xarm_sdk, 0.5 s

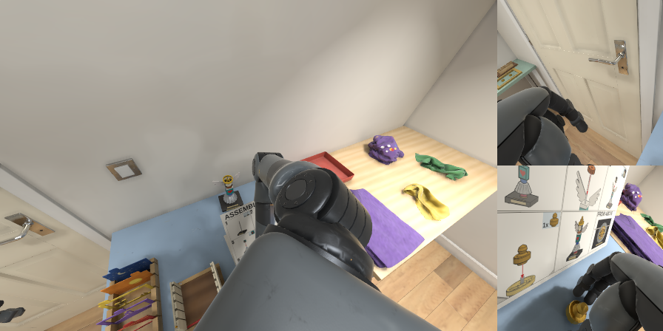R 69 -327 20, -1 -3 -100, -12 -99 3, 44, tips 17 16 123, 26 77 125, 6 77 125, -13 40 67. L 547 209 331, 11 -26 -96, -85 -52 4, 26, tips 17 -17 123, 26 -75 125, 6 -43 75, -13 -40 66. Base. Head -55 45. Camera 97 -67 802, 41 -58 -70, -82 -57 0
right.set_servo_cartesian([68.8, -326.5, 20.3, 178.4, 0.6, -7.2])
right.set_gripper_position(391)
right.move_thumb(16.7, 16.3, 123.5)
right.move_index(26.3, 76.8, 124.8)
right.move_middle(5.6, 77.0, 124.6)
right.move_ring(-13.1, 40.1, 67.0)
left.set_servo_cartesian([546.7, 209.2, 331.2, 177.6, -16.2, -58.1])
left.set_gripper_position(226)
left.move_thumb(16.6, -17.2, 123.5)
left.move_index(26.1, -75.2, 125.0)
left.move_middle(5.6, -43.4, 74.6)
left.move_ring(-13.1, -40.3, 66.4)
base.move(0.0, 0.0, 0.0)
head.move(-55.1, 44.6)

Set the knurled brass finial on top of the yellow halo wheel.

right.set_servo_cartesian([69.0, -326.6, 19.6, 178.5, 0.5, -7.2])
right.set_gripper_position(309)
right.move_thumb(16.7, 21.3, 123.5)
right.move_index(26.3, 71.8, 124.8)
right.move_middle(5.6, 72.0, 124.6)
right.move_ring(-13.1, 40.0, 67.0)
left.set_servo_cartesian([546.9, 209.1, 331.1, 177.7, -16.3, -58.1])
left.set_gripper_position(227)
left.move_thumb(16.5, -17.3, 123.5)
left.move_index(26.2, -75.2, 125.0)
left.move_middle(5.6, -44.3, 73.9)
left.move_ring(-13.3, -40.6, 66.1)
base.move(0.2, 0.0, 0.0)
